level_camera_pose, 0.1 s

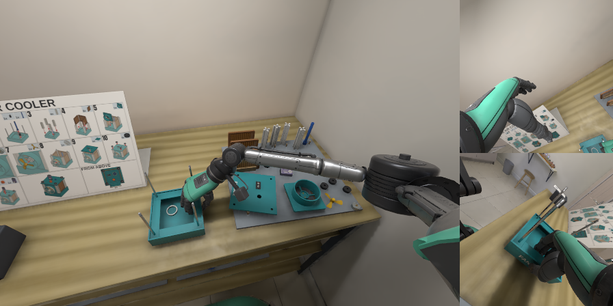R -90 515 276, -8 100 -1, -94 -8 -33, 15, tips 15 31 123, 21 63 125, 4 59 124, -12 60 122, -28 61 109. L -197 -16 437, 0 100 0, 23 0 -97, 96, tips 15 12 123, 21 -106 124, 4 -106 125, -13 -107 122, -28 -104 102. Base. Head -14 41. Camera 549, 1 70 71, 100 -1 0
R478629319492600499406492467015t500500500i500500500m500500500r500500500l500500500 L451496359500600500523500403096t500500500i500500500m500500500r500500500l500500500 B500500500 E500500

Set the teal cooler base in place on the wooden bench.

R477628319491600499406491467000t499525491i499482493m500495497r501492497l501498499
